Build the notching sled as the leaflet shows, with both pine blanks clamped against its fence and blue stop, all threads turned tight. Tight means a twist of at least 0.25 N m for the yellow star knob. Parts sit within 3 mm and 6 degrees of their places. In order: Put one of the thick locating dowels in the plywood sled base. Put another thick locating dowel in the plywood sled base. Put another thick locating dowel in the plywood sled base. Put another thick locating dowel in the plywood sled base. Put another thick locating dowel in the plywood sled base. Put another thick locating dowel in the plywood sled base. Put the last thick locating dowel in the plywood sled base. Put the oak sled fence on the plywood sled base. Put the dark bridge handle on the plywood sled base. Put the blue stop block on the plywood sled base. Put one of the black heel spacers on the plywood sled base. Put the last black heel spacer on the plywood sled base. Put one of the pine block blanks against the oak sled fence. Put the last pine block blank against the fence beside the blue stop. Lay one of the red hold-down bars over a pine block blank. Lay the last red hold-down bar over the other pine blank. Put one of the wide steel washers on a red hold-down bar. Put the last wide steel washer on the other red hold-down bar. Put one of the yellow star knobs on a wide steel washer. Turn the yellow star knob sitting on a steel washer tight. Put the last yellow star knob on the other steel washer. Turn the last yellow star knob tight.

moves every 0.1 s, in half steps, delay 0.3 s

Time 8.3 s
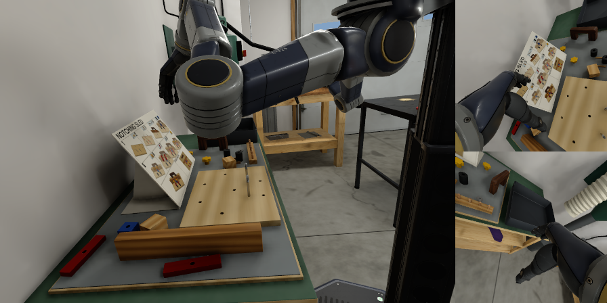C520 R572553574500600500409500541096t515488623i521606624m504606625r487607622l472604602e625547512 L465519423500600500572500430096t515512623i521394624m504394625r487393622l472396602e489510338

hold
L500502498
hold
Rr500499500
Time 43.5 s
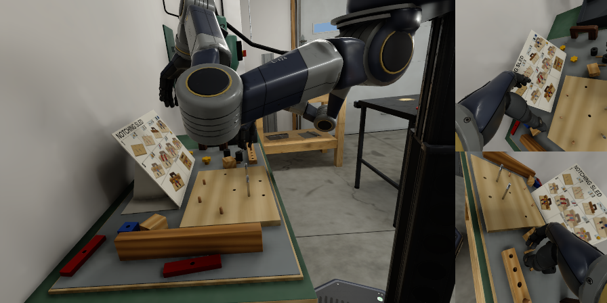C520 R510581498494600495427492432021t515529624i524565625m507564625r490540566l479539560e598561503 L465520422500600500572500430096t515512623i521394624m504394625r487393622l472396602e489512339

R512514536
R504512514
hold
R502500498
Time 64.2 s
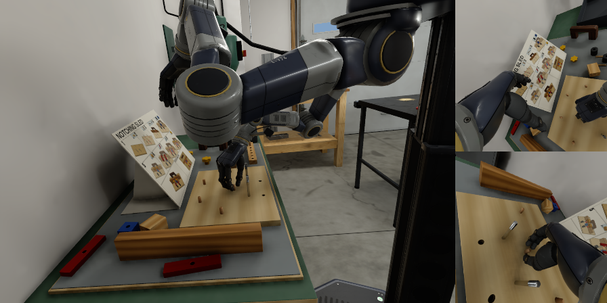C520 R492591428497600494427494432019t515530625i523564626m506564626r490542562l478540557e574563490 L465520422500600500572500430096t515512623i521394624m504394625r487393622l472396602e489512339

R506454512t500499500i500500499m500501500r500499501
R510448532r500499501
R515450556i500501500l500499501e506484532
R521462584r500499501
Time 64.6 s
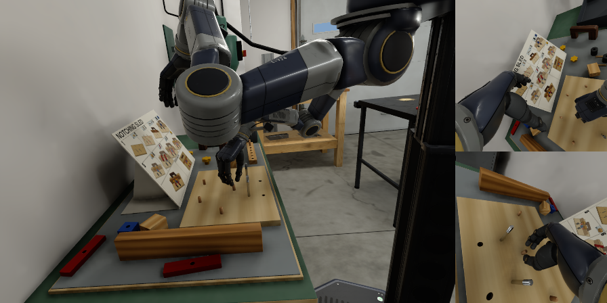C520 R492586429497600494427494432019t515530625i524564626m506564626r490542565l478540559e573562491 L465520422500600500572500430096t515512623i521394624m504394625r487393622l472396602e489512339

R527478608
R529490620
R531496624502500498500
R531500626
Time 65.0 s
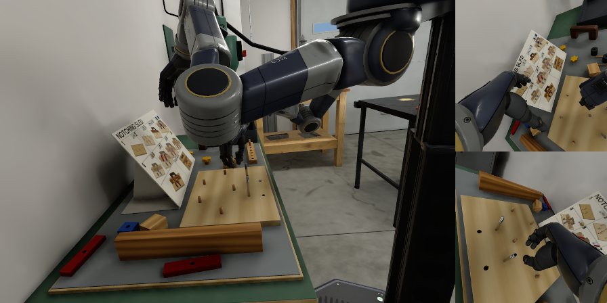C520 R495576443496600494427493432021t515529625i524565626m506565626r490540566l478539560e575560497 L465520422500600500572500430096t515512623i521394624m504394625r487393622l472396602e489512339

R529500626e542492526
R529500626502500500500e536486530
R531500626e530482528
R531500626e524478530
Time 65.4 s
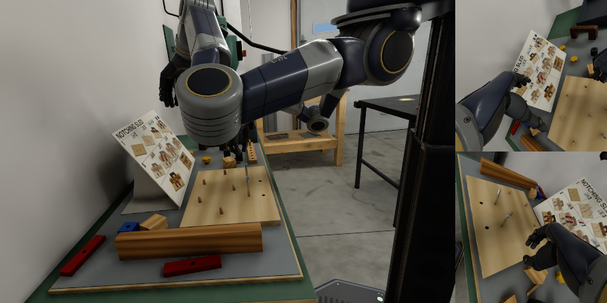C520 R502576471497600495427494432021t515529625i524565626m506565626r490540566l478539560e587561501 L465520422500600500572500430096t515512623i521394624m504394625r487393622l472396602e489512339

R529498626
R529498626
R529500624
R529508616
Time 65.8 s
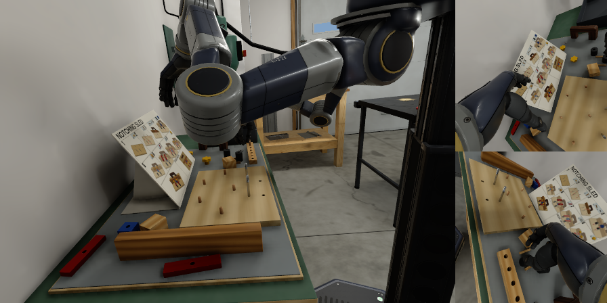C520 R508576500496600495427494432021t515529625i524565626m506565626r490540566l478539560e595557508 L465520422500600500572500430096t515512623i521394624m504394625r487393622l472396602e489512338

R527518604502500502500e502468528
R519528580e500476522
R513532554
R508526528
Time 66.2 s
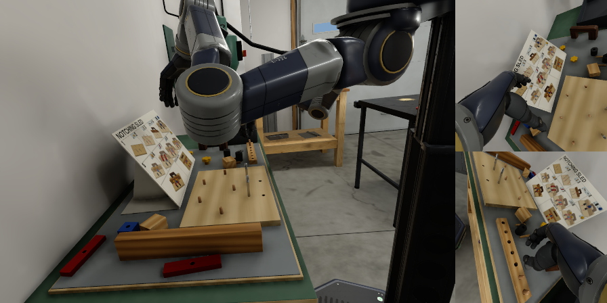C520 R514577527496600495427494432021t515529625i524565626m506565626r490540566l478539560e596551514 L465520422500600500572500430096t515512623i521394624m504394625r487393622l472396602e489512339

R504518510
R502510500
hold
hold
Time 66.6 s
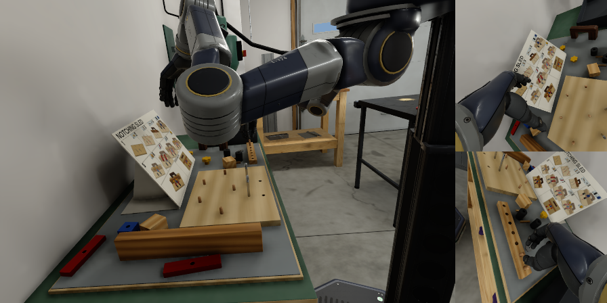C520 R516583538496600495427494432021t515529625i524565626m506565626r490540566l478539560e596548517 L465520423500600500572500430096t515512623i521394624m504394625r487393622l472396602e489512339

hold
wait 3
R502498496
hold
hold
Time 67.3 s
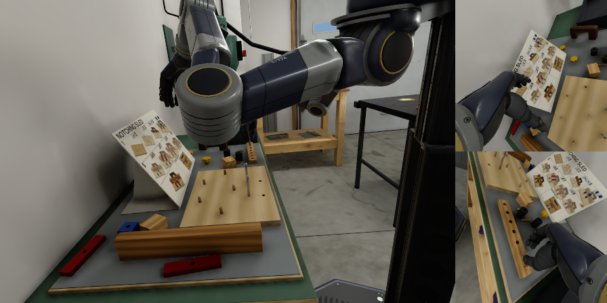C520 R516584538496600496427494432021t515529625i524565626m506565626r490540566l478539560e596548517 L465520422500600500572500430096t515512623i521394624m504394625r487393622l472396602e489512339

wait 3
R500498498
hold
hold
R502504498
R500510498
R500518498
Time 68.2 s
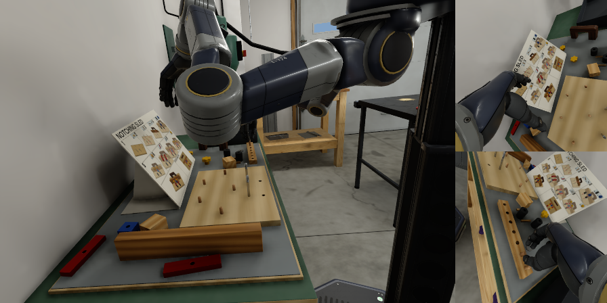C520 R516584538496600496427494432021t515529625i524565626m506565626r490540566l478539560e596548517 L465520422500600500572500430096t515512623i521394624m504394625r487393622l472396602e489512339

R500524498t500502500i500499500m500499500
R500522498t500506499i499497499m500497499r500500499l501500499
R502516498t500504500i500496500m500496500r499500500l501500500
R502508498t500505500i500495500m500494500
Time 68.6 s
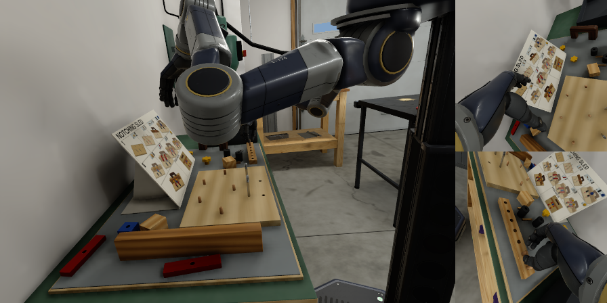C520 R516588538496600496427494432021t515529625i524565626m506565626r490540566l478539560e596549517 L465520422500600500572500430096t515512623i521394624m504394625r487393622l472396602e489512339

Rt500504500i500496500m500495500r500500501
Rt500505500i500494500m500494500
Rt500505500i500495500m500494500
Rt500504500i500495500m500495500
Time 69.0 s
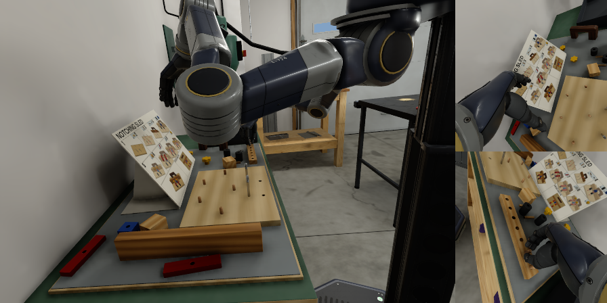C520 R516591538496600496427494432010t515534625i524560626m506560626r490540566l479539560e596550516 L465520422500600500572500430096t515512623i521394624m504394625r487393622l472396602e489512339

Rt500501499i500498499m500499499
Rt500506498i499497499m500498498r500500498l500501498
Ri499498499r500500497l500500497
R502490498
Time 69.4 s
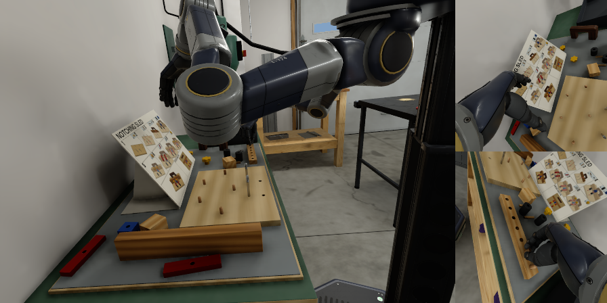C520 R516591538496600496427494432003t515537625i524555626m507555626r490540566l479539560e596550516 L465520422500600500572500430096t515512623i521394624m504394625r487393622l472396602e489512339

R502480498i499497499r500500497l500500497
R500466498r500500497
R500456494
R502452478500494500500r500501498l500501499
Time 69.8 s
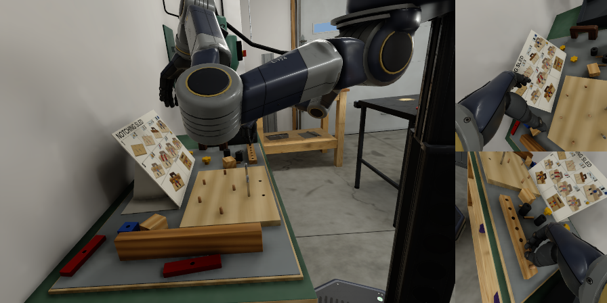C520 R516590538496600496427494432002t515538624i524555626m507555625r490540563l479539557e596550516 L465520422500600500572500430096t515512623i521394624m504394625r487393622l472396602e489512339

R502456458500488500500
R499470430500480500500e500502498
R499484404500470500500
R499494384500464500500
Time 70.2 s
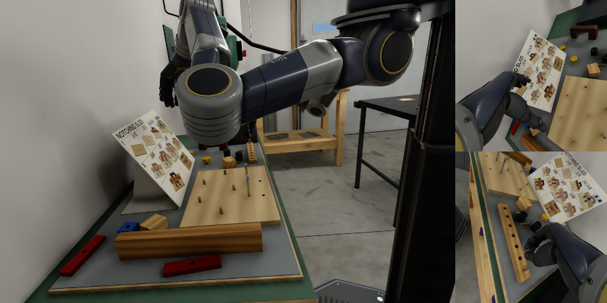C520 R516580535496600496429494430002t515538624i523555626m507555625r490541560l478540555e596548517 L465520422500600500572500430096t515512623i521394624m504394625r487393622l472396602e489512339

R499502372500462500500
R499504370500460500500e482518480
R499504370498460500500e476512484
R499504370498462498500
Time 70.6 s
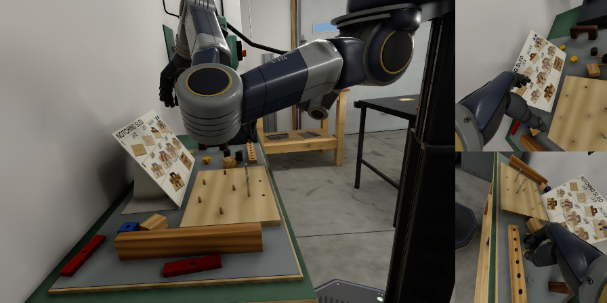C520 R516578512497600496448494415002t515538624i523555626m507555625r490541560l478540555e596551514 L465520422500600500572500430096t515512623i521394624m504394625r487393622l472396602e489512339

R499504370498462500500
R499502370500460500500
R499502370500460500500
R499504370498462500500e440494481
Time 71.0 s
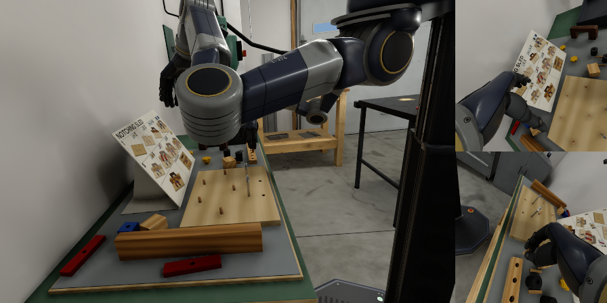C520 R515579483499600495476495403002t515538624i523555626m507555625r490541560l478540555e591555510 L465520422500600500572500430096t515512623i521394624m504394625r487393622l472396602e489512339

R499504370498462500500e434488479
R499504372498460500500
R499504372498460500500
R499506378498464502500
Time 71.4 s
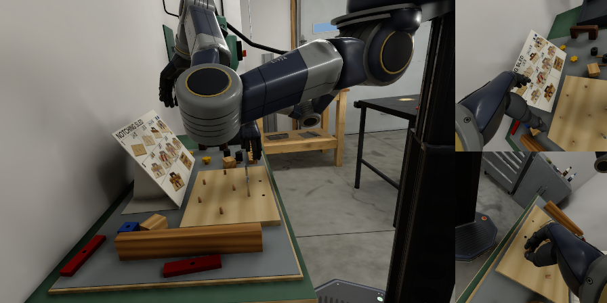C520 R515580454501600495506495400002t515538624i523555626m507555625r490541560l478540555e579556505 L465520422500600500572500430096t515512623i521394624m504394625r487393622l472396602e489512339

R499508388498466502500
R501514412500474502500
R503518438500482502500e462486466
R502516468498490500500
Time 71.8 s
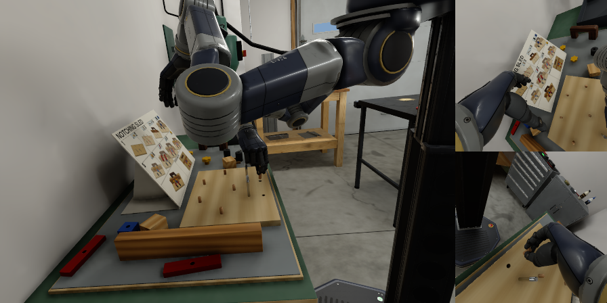C520 R514581426503600495535494407002t515538624i523555626m507555625r490541560l478540555e562552496 L465520422500600500572500430096t515512623i521394624m504394625r487393622l472396602e489511339

R502512490
R502506498
R502502502
R502500502
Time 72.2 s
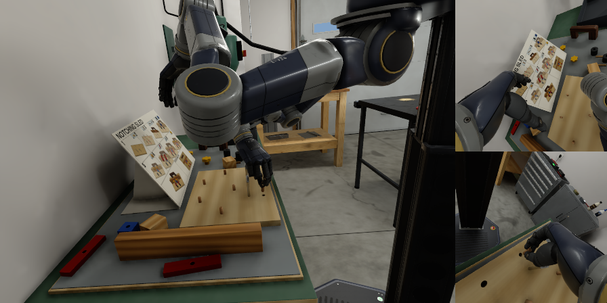C520 R514585414504600495547494412002t515538624i523555626m507555625r490541560l478540555e553550487 L465520422500600500572500430096t515512623i521394624m504394625r487393622l472396602e489511339

hold
hold
hold
hold
R504500504
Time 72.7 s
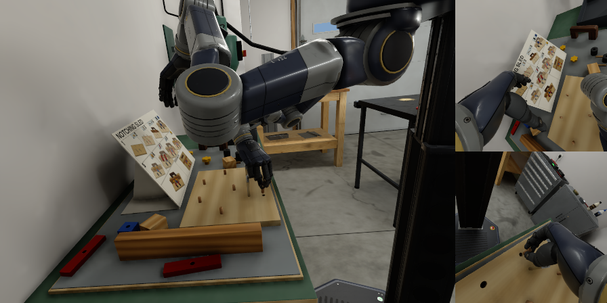C520 R514586414503600495546494412002t515538624i523555626m507555625r490541560l478540555e553550487 L465520422500600500572500430096t515512623i521394624m504394625r487393622l472396602e489512338

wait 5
R502498500
hold
hold
R500506502500500492500
R498514504500500486500
R500512504500500490500
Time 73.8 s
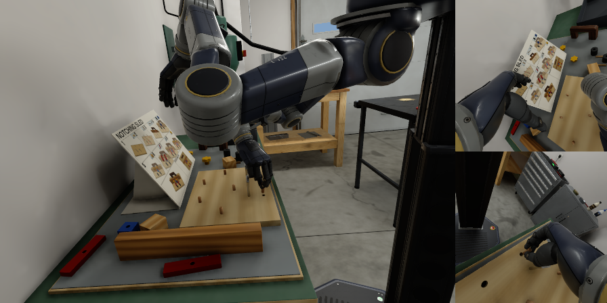C520 R514586415503600495546494412002t515538624i523555626m507555625r490541560l478540555e553550488 L465520422500600500572500430096t515512623i521394624m504394625r487393622l472396602e489512338

R502508502
R502508500
R504508500
hold
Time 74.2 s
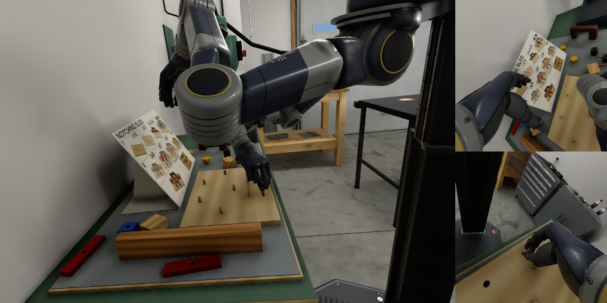C520 R514588415510599495546491412002t515538624i523555626m507555625r490541560l478540555e552550486 L465520422500600500572500430096t515512623i521394624m504394625r487393622l472396602e489512339

hold
hold
R502508500
R502514500t501504499i500498499m500498500
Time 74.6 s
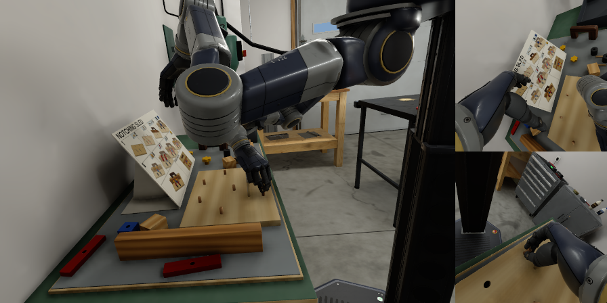C520 R514589415510599495546491412002t515538624i523555626m507555625r490541560l478540555e553550486 L465520422500600500572500430096t515512623i521394624m504394625r487393622l472396602e489511338

R504510502t500501500i500499500m500499500
Rt500499500i500501500m500501500
R502500502t500498500i500502500m500502500
Rt500497500i500504500m500504500
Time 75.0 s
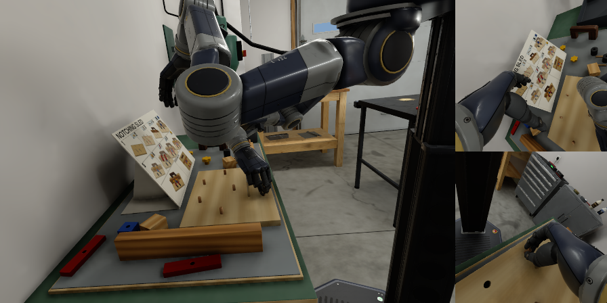C520 R514591415510599495546491412002t515538625i524555626m507555626r490541560l478540555e553551485 L465520422500600500572500430096t515512623i521394624m504394625r487393622l472396602e489512338

R502500502500500500500t500496500i500505500m500505500
Rt500494500i500507500m500507500r500500502l500499503
Ri500505500l501498504
Rl501498504
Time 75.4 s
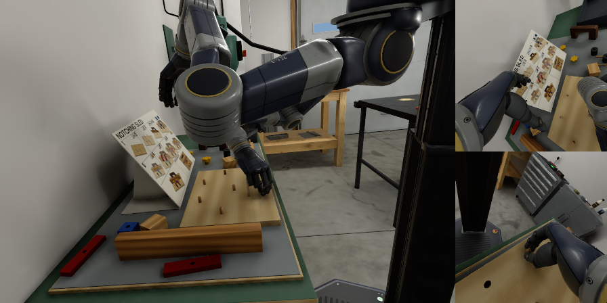C520 R514591415510599495546491412008t515535625i524558626m507558626r490541560l478540555e553551485 L465520422500600500572500430096t515512623i521394624m504394625r487393622l472396602e489512338

Rr500500502l501499504
R502500502l501500504
R502494504r500500502l501500504
R504486504r500500502l501500504
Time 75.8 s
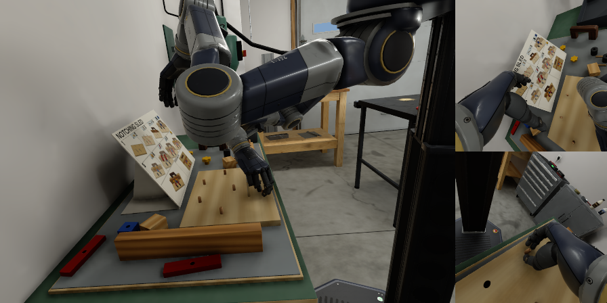C520 R514591415510599495546491412019t515530625i524564626m507564626r490541562l478539557e553550485 L465520422500600500572500430096t515512623i521394624m504394625r487393622l472396602e489511338

R504474508500502498500l501499503
R504462518500504498500t500499500i500501500m500501500r500499501l500499500
R504462542498510500500l500500499
R503468568498516502500r500500501l500500498e530502546
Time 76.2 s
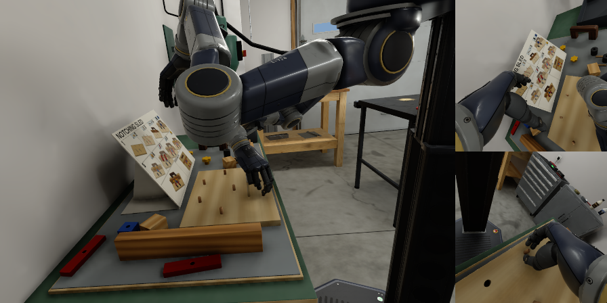C520 R514589415510599496546491412019t515530625i524564626m507564626r490541565l479539562e552550486 L464520422500600500572500430096t515512623i521394624m504394625r487393622l472396602e489512339

R505482596500522502500e547506556
R505492616502526502500
R505496626500528502500l500500499
R505498628500528502500
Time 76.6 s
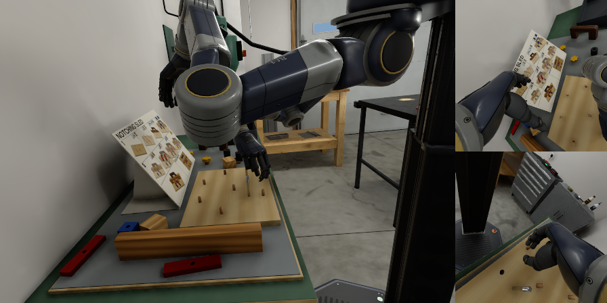C520 R514582427509599494538491408021t515529625i524565626m507565626r490540566l479539561e556550492 L465520422500600500572500430096t515512623i521394624m504394625r487393622l472396602e489512339

R505498628502528500500e560502541
R505498628502528500500e554494537
R505498630502528502500e548492532
R505498628502528502500e542488528
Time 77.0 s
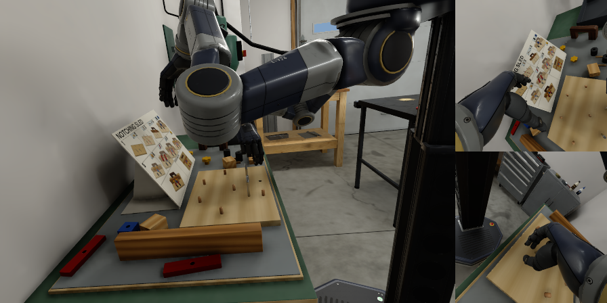C520 R514581455506600492516491402021t515529625i524565626m507565626r490540566l479539560e572553503 L465520422500600500572500430096t515512623i521394624m504394625r487393622l472396602e489512339

R505498628502530502500e534486526
R505498628504530502500e526480526
R505498626504528500500e518476528
R503498626502528502500e510472528
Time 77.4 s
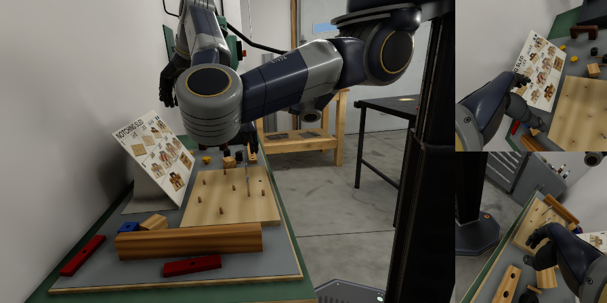C520 R515581484503600492494492401021t515529625i524565626m507565626r490540566l479539560e583552510 L465520422500600500572500430096t515512623i521394624m504394625r487393622l472396602e489512338

R503498628502528502500e506468526
R505496626504530502500e498462528
R505498620504528502500e492460526
R503502614504526502500e484456524
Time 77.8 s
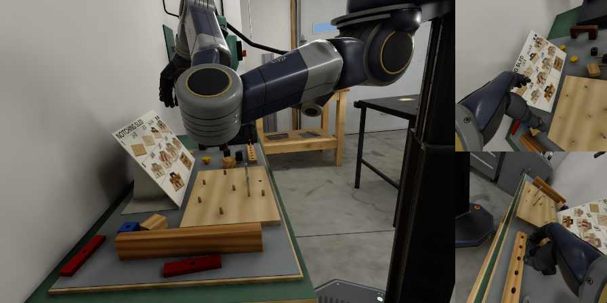C520 R515581513500600492472493404021t515529625i524565626m507565626r490540566l479539560e588547516 L465520422500600500572500430096t515512623i521394624m504394625r487393622l472396602e489512339

R501508592504522500500
R501512564502516500500
R502512534502508502500
R502510512
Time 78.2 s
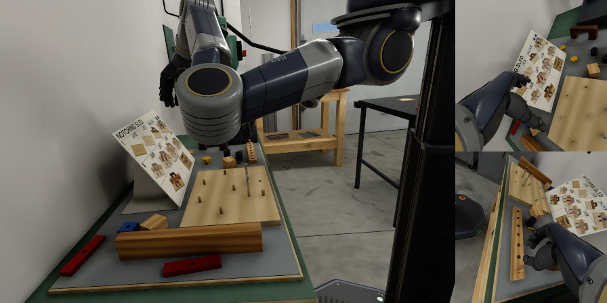C520 R516581540498600494452494412021t515529625i524565626m507565626r490540566l479539560e587538522 L465520422500600500572500430096t515512623i521394624m504394625r487393622l472396602e489512338

R500506502502500500500
hold
hold
hold
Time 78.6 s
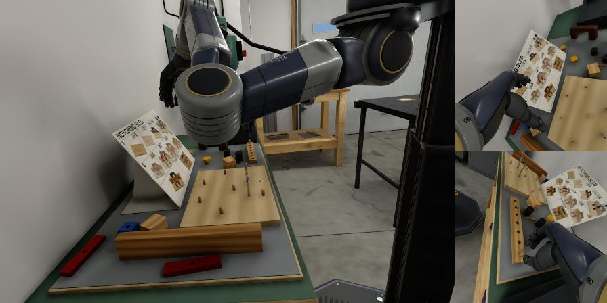C520 R516584547497600495448494415021t515529625i524565626m507565626r490540566l479539560e584535523 L465520422500600500572500430096t515512623i521394624m504394625r487393622l472396602e489512338

hold
hold
R502498494
hold
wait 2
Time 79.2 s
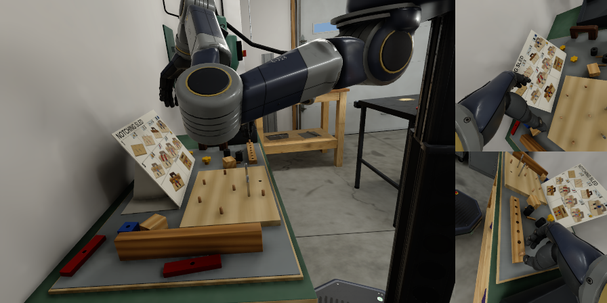C520 R516584547497600495448494415021t515529625i524565626m507565626r490540566l479539560e584534523 L465520422500600500572500430096t515512623i521394624m504394625r487393622l472396602e489512338

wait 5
R502502498
R502510498500502500500
R502520496
R502526496t500501500i500499500m500499500
R502524496t500506499i500496499m499497499r500500499l500501499
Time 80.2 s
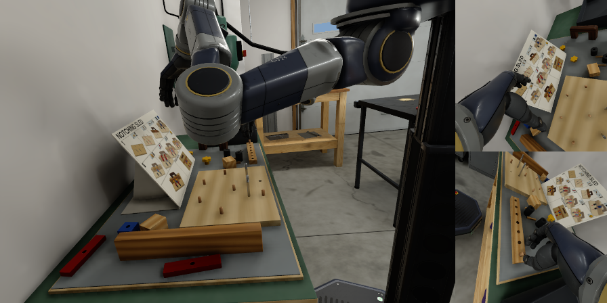C520 R516585547497600495447494415021t515529625i524565626m507565626r490540566l479539560e584535523 L465520422500600500572500430096t515512623i521394624m504394625r487393622l472396602e489512338

R502516498t500504500i500495500m500496500r499500500l500501500
R502506498t500505500i500494500m500495500
Rt500504500i500495500m500495500
Rt500505500i500494500m500494500
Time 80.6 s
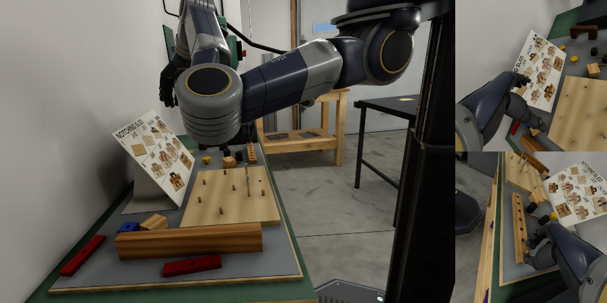C520 R516590547497600495447494415016t515532624i524563625m506563625r490541566l479539559e584537522 L465520422500600500572500430096t515512623i521394624m504394625r487393622l472396602e489512338

Rt500505500i500494500m500495500
Rt500504500i500494500m500495500r501500500
Rt500502499i499498499m500498499
R502500498t500506498i499499499m500498498r500500498l501500498
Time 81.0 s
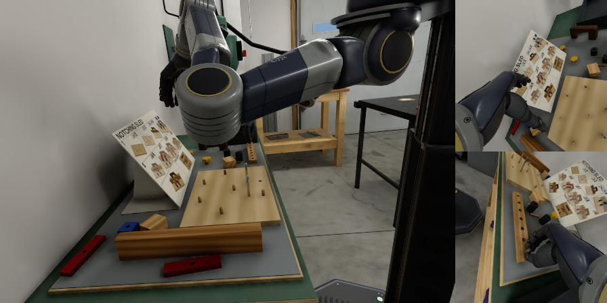C520 R516591547497600495447494415005t515537625i524556626m506557626r490541566l478540560e583537522 L465520422500600500572500430096t515512623i521394624m504394625r487393622l472396602e489512338

R502498498r500500497
R502490498l500500497
R502480498t501505498r500500497
R502466496r500500497l500500498
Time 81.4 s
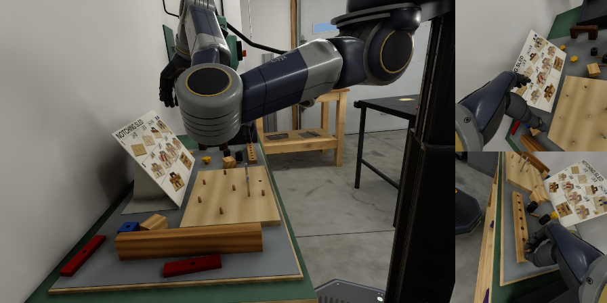C520 R516591547497600495447494415002t515538625i524554626m507556625r490541565l479540559e583537522 L465520422500600500572500430096t515512623i521394624m504394625r487393622l472396602e489512338

R502454494
R502450478500494500500t500504499i499498499m499497499r500501498l500501498
R500456456500488500500e512502502
R501470426500482500500e516516496
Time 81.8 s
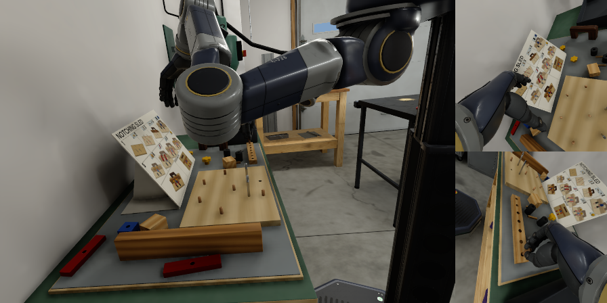C520 R516586547497600495447494415002t515538624i524555626m507556625r490540562l479540556e584536523 L465520422500600500572500430096t515512623i521394624m504394625r487393622l472396602e489512338

R499482400500474500500
R499492382498468500500
R499498372498464500500
R499498368498464500500e490530476
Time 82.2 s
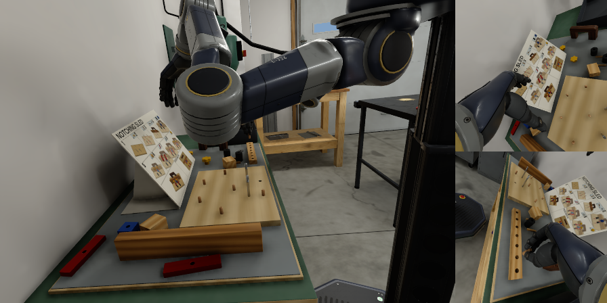C520 R516577531497600495459495409002t515538624i523555625m506556625r490541560l478541554e589540522 L465520422500600500572500430096t515512623i521394624m504394625r487393622l472396602e489512339

R499498368500464500500e488514486
R499500368500464500500e482504492
R499500368498466500500e470506486
R499500366498466498500e458510480
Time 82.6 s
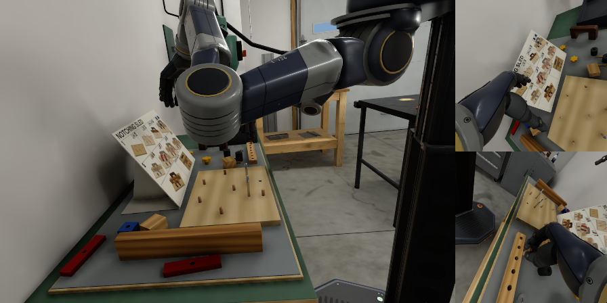C520 R515577506499600495483494402002t515538624i523555625m506556625r490541560l478541554e588546517 L465520422500600500572500430096t515512623i521394624m504394625r487393622l472396602e489512339

R499500366498464500500e448508475
R499500368498464500500e442504471
R499500372498466500500e436498465
R499508380498466500500e436498463
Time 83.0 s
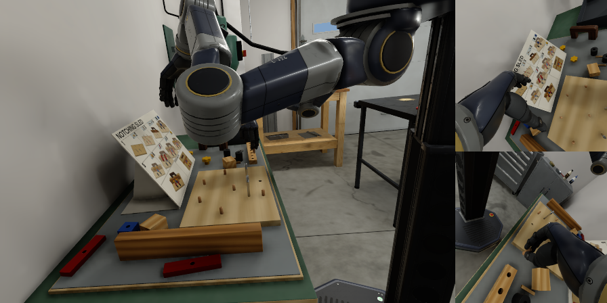C520 R515577477501600495510495401002t515538624i523555625m506556625r490541560l478541554e582548514 L465520422500600500572500430096t515512623i521394624m504394625r487393622l472396602e489512339

R501516394500468500500e440498461
R501526420500476500500e456500466
R501530448498484502500
R502526474498490502500
